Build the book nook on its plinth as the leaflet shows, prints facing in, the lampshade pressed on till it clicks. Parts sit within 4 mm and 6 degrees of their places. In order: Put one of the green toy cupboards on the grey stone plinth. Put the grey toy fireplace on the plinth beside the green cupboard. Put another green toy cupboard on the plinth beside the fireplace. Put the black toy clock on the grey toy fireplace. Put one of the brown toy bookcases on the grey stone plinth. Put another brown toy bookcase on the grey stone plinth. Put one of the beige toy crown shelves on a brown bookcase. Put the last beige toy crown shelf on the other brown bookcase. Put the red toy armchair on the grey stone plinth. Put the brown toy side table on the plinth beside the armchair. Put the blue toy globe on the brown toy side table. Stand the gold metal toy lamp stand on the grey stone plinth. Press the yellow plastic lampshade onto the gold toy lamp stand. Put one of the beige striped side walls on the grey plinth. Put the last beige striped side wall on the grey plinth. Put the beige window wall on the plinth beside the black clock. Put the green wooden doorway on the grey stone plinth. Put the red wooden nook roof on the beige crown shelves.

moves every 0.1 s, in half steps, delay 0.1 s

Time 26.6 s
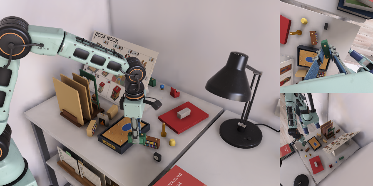C534 R496676441500600500488500401021e420569420

R463486586500430500500
R460500583500432500500
R459510585502432501500
R458516582502432501500
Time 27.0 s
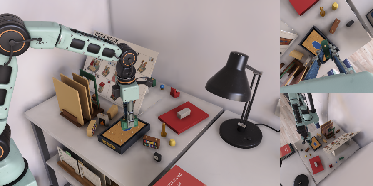C534 R488674460500600499539499408021e417568422

R462520575500438500500
R467522564500446500500
R478522545502462501500
R487522527502482501500
